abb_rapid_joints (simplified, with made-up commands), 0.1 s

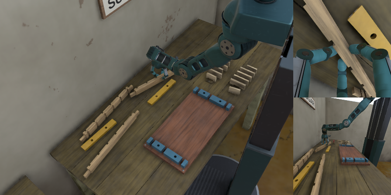R joints 21 31 52 -40 -70 -103, 513 -236 43, 0 -1 -100, -3 100 -1, 24, tips 0 -19 150, 20 12 152, -16 9 150. Torso joints 842. Base. Camera -52 809 1260, 35 -54 -77, -88 -47 -7
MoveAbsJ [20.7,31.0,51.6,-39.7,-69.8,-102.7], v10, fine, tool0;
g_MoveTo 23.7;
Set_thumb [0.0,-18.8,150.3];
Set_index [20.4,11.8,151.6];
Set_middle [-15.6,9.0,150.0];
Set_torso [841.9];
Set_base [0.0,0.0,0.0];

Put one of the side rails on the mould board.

MoveAbsJ [20.7,29.5,61.3,-38.1,-76.2,-108.2], v400, fine, tool0;
g_MoveTo 8.7;
Set_thumb [0.0,-14.0,148.3];
Set_index [6.8,3.7,145.1];
Set_middle [-8.0,4.4,146.4];
Set_base [-0.2,0.0,0.0];
